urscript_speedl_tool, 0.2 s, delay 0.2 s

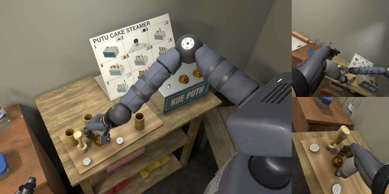R -174 823 506, 1 100 0, -93 1 36, 57, tips 15 11 124, 24 83 125, 6 83 125, -10 40 66, -21 39 59. L -161 459 147, 37 32 87, 89 15 -43, 96, tips 15 12 123, 21 -106 124, 4 -106 125, -13 -107 122, -28 -104 102. Camera 859, 1 75 66, 100 -2 0

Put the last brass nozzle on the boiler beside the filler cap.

speedl(in_tool([0.001, 0.000, 0.010, 0.00, 0.00, 0.00]), a=5) # right
rq_move(143) # right
set_thumb([0.000, 0.013, 0.000]) # right
set_index([0.000, -0.021, 0.000]) # right
set_middle([0.000, -0.021, 0.000]) # right
set_ring([0.000, 0.000, 0.000]) # right
set_little([0.000, 0.000, 0.000]) # right
speedl(in_tool([0.000, 0.000, 0.000, 0.00, 0.00, 0.00]), a=5) # left
rq_move(0) # left
set_thumb([0.000, 0.000, 0.000]) # left
set_index([0.000, 0.000, 0.000]) # left
set_middle([0.000, 0.000, 0.000]) # left
set_ring([0.000, 0.000, 0.000]) # left
set_little([0.000, 0.000, 0.000]) # left
